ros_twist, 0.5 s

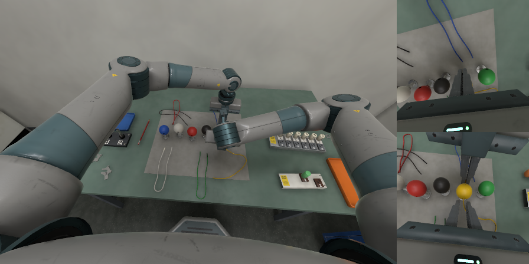R 525 -73 57, 50 -4 -87, -9 -100 0, 20. L 609 -79 57, -7 0 -100, -9 -100 0, 3. Base. Camera 131 4 647, 60 4 -80, 7 -100 0

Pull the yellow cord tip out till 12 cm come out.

right_twist: {linear: {x: -0.088, y: 0.031, z: 0.051}, angular: {x: 0.04, y: 0.38, z: -0.04}}
right_gripper: {position: 0.020}
left_twist: {linear: {x: 0.130, y: -0.009, z: -0.022}, angular: {x: 0.00, y: -0.13, z: 0.00}}
left_gripper: {position: 0.000}
cmd_vel: {linear: {x: 0.000, y: 0.000}, angular: {z: 0.000}}
